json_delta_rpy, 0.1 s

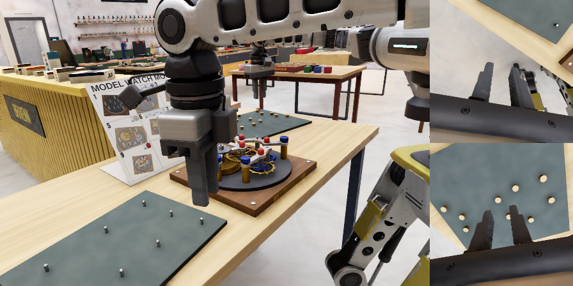R 330 -504 132, 0 0 -100, 90 43 0, 25. L 528 264 167, 0 0 -100, -40 -92 0, 24. Base. Camera 506 600 363, 1 -93 -36, -100 1 -7

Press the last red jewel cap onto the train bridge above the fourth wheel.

{"right": {"position": {"x": -2.7, "y": -23.1, "z": 0.0}}}
